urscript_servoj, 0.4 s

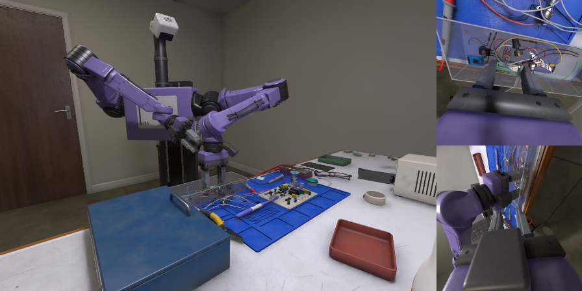R joints 126 -5 69 122 23 43 6, 296 227 152, 33 75 -57, -23 -53 -82, 30. L joints 145 76 18 134 62 82 73, 358 300 27, 0 0 -100, 71 -71 0, 54. Torso joints 641. Camera 1009 419 294, -97 -15 -19, -15 99 -1
servoj([2.1928, -0.0925, 1.1969, 2.1316, 0.3952, 0.7568, 0.1014]) # right
rq_move(174) # right
servoj([2.5257, 1.3291, 0.3216, 2.3394, 1.0864, 1.4357, 1.2659]) # left
rq_move(108) # left
set_torso([0.641])

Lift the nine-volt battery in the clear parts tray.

servoj([2.1935, -0.0929, 1.1969, 2.1293, 0.3988, 0.7538, 0.1002]) # right
servoj([2.5314, 1.3354, 0.3168, 2.3375, 1.0914, 1.4421, 1.2547]) # left
rq_move(121) # left
